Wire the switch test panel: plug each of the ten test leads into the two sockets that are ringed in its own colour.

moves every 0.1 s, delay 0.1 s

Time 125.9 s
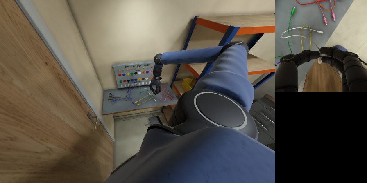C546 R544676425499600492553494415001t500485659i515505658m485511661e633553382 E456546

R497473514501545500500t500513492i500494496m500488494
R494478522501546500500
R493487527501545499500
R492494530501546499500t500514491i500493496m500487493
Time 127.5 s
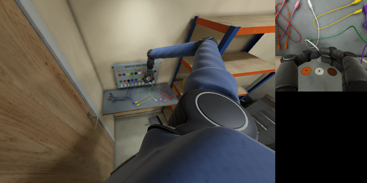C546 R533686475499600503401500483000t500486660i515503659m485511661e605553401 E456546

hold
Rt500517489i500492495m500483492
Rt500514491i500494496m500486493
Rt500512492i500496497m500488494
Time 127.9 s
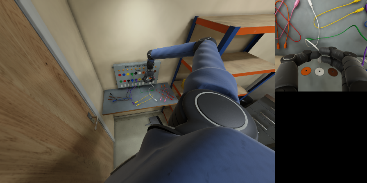C546 R533686475499600504402500483000t500486660i515503659m485511661e604553402 E456546

Ri500495497
hold
hold
R499497502503501501500
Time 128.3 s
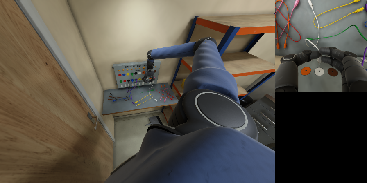C546 R533686475499600504402500482000t500486660i515503659m485511661e604553402 E456546

R497496505507502501500
R497496507507503501500
R497497509505502501500
R498498508503501501500
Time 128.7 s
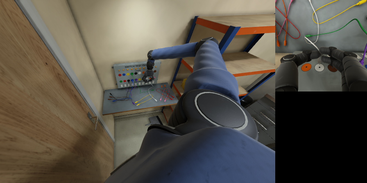C546 R531686479498599512401500486000t500486660i515503659m485511661e606554401 E456546

R498500504
R499500502
R499500502
R499498502
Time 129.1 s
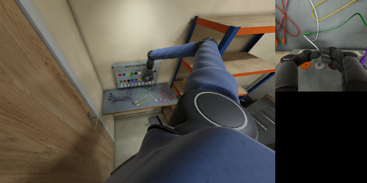C546 R531687481498599513401499486000t500486660i515503659m485511661e605554401 E456546

R499497503t500514492i500494496m500487494
Rt500516490i500492495m500485493
Rt500518488i500491493m500484491
R500498500t500519486i500489492m500482490
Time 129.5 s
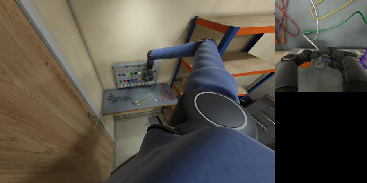C546 R531686482497599513401499486000t500486661i515503659m485511661e605554402 E456546

Rt500521485i500488492m500480489
Rt500523484i500487491m500479488
Rt500523483i500487491
R499498502
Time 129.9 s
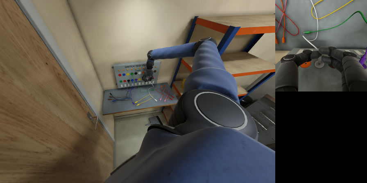C546 R531686482497599514401499486000t500486661i515502659m485511661e605554402 E456546

R499498504m500478488
R499498505
R498498505
R498498507
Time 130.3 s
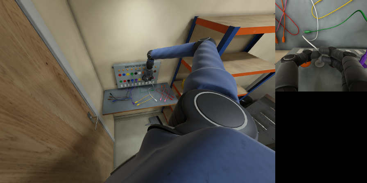C546 R531686484498599513401499486000t500486661i515502659m485511662e604554402 E456546

R498498508
R498498509
R497498510
R497498510
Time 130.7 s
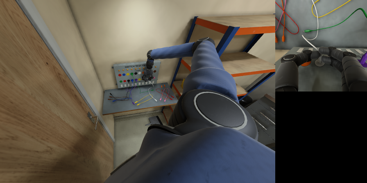C546 R530687485498599513401499486000t500486661i515502659m485511662e602554404 E456546

R497497509
R497496509
R497495509
hold
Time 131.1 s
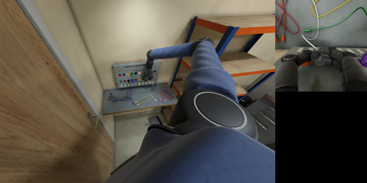C546 R530687486498599513401500486000t500486661i515502659m485512662e602555404 E456546

hold
R498496506t500522484i500489492m500479488
R499497503t500512491i500499496m500489493
R499497501t500498498i500513500m500503497
R500498499t500491498i500519501m500510498
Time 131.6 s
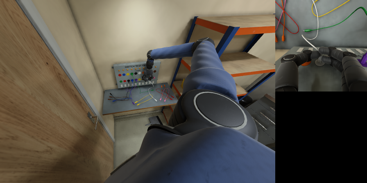C546 R531687486497599514401499486000t500486661i515502659m485512662e602555404 E456546

Rt500489499i500519502m500511499
R500496495t500496500i500506502m500504501
R501489489t500494500i500507501m500506501
R503480483t500496500i500505500m500505500
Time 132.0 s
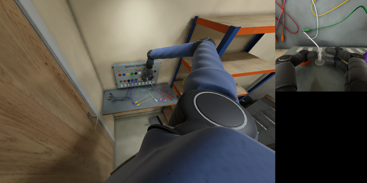C546 R531687484497599514401499486021t500477659i515521660m485521660e603554402 E456546

R507474472
R511473461500501500500
R516481456499506501500t500499500
R520490457498513502500
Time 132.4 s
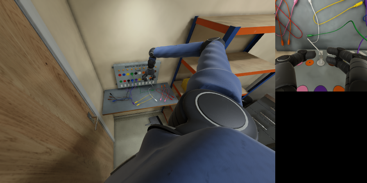C546 R534677474497599514401499487029t500474659i515525660m485525660e615552396 E456546

R521495471497527505500
R520497487497539508500
R518499497498543509500
R517503501500543509500
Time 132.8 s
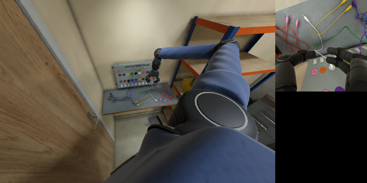C546 R542675462495599513403492525030t500473659i515525660m485525660e627553387 E456546

R515515501501538507500
R512529501501531506500
R507544501501517503500
R503555500501505501500
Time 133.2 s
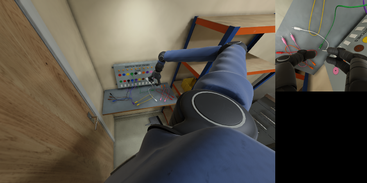C546 R548682463492598517434482573030t500473659i515525660m485525660e631553383 E456546

R500558500e478508519
R499556502e473509521
R498543511e471510521
R497532517
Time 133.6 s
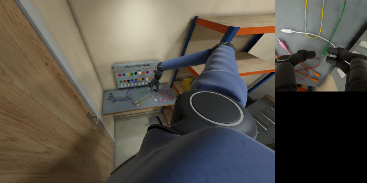C546 R549710465493598518438482576030t500473659i515525660m485526660e619558392 E456546

R496517520
R497506518
R498499512
R500498504
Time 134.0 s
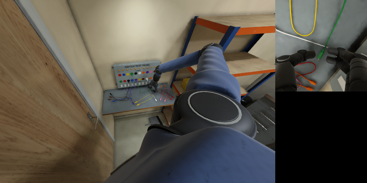C546 R548717473492598518437481575030t500473659i515525660m485526660e613560396 E456546

hold
hold
hold
hold
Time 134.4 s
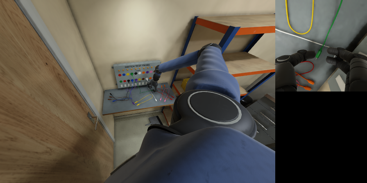C546 R548717474492598519437481575030t500473659i515525660m485526660e612561397 E456546

R500508498500501500500
R501517498
R501518498500501500500
R500513499t500505500i500496500m500496500
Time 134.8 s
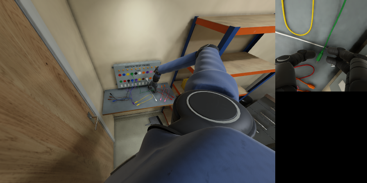C546 R548722474492598518438481576030t500473659i515525660m485526660e610562398 E456546

R500507498t500506500i500495500m500495500
R499503499t500504501i500495500
Rt500503501i500495500m500495500
Rt500502501i500495500m500495500
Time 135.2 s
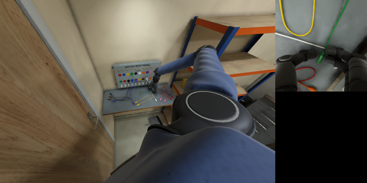C546 R548724474493598518438482576021t500478658i515521660m485521660e608564399 E456546

Rt500502501i500495500m500495500
Rt500503501i500495500m500495500
Rt500503501i500495500m500495500
Rt500503501i500495500m500495500
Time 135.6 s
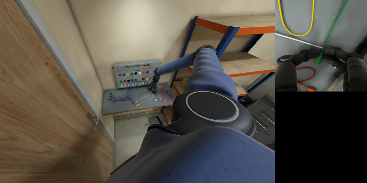C546 R548725474493598518438482576012t500481657i515515660m485515660e608564399 E456546

Rt500503501i500495500m500495500
Rt500503501i500495500m500495500
Rt500503501i500495500m500495500
Rt500502500i500497499m500497499
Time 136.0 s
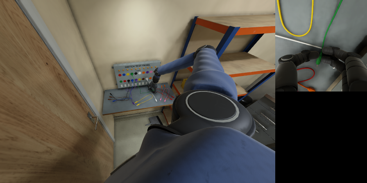C546 R548725474493598518438482576006t500483658i515511660m485511661e608564399 E456546

Rt500510495i500491495m500491494
Rt500517490i500485491m500485490
Rt500519488i500484490m500483489
Ri500486492
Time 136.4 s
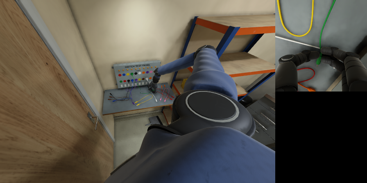C546 R548725474493598518438481576001t500485657i515506658m485510659e608564399 E456546

Rt500519489m500483491
hold
Ri500488493m500482491
Rt500519488
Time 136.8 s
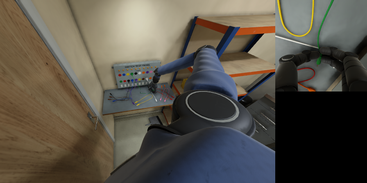C546 R548725474493598518438481576000t500485657i515505658m485510659e608564399 E456546

hold
hold
hold
hold
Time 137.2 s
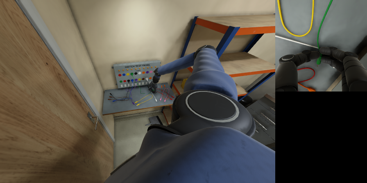C546 R548725474493598518438481576000t500485658i515505658m485510660e608564399 E456546

R500494498
R501485494
R501474484t500519488
R500466473t500516490i500491494m500484492
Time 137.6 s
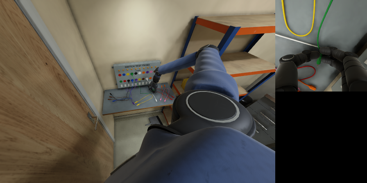C546 R548721472493598518438481576000t500485658i515505658m485510660e611563397 E456546

R496460464t500513493i500493496m500487494
R491456461
R486454461t500515490i500491494m500485492
R482456462499499500500t500517489i500489493m500483491
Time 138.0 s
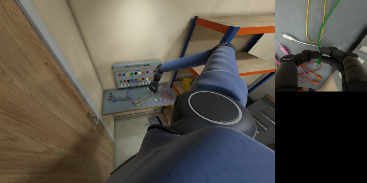C546 R545701456492598519438480576000t500485659i515505659m485511661e627556387 E456546

R472461465499497499500t500519487i500487491m500481489
R462467470498494499500t500521486i500486491m500480489
R450475477497489498500
R444484484497484498500m500480488e465498528
